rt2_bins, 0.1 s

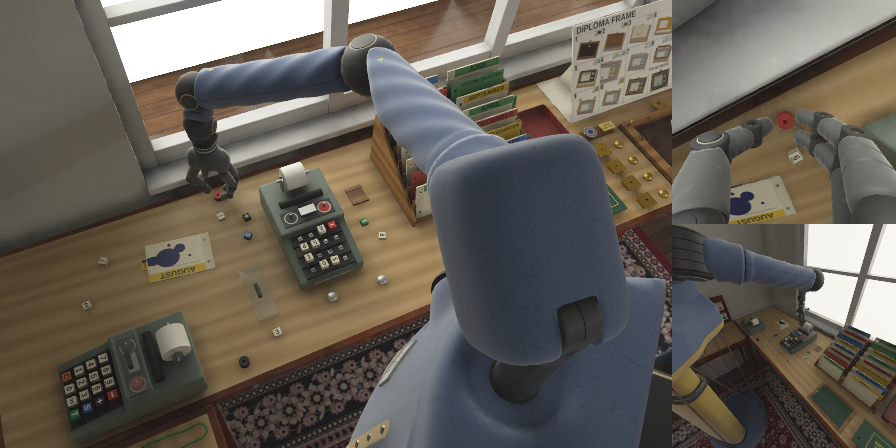R 821 -524 42, 0 0 -100, -94 -34 0, 28, tips 0 -26 177, 15 24 178, -15 24 178. Base. Camera 140 209 1357, 21 -50 -84, -90 -44 3

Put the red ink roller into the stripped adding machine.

0 128 128 125 128 128 128 208 128 128 128 128 128 128 128 128 128 128 128 128
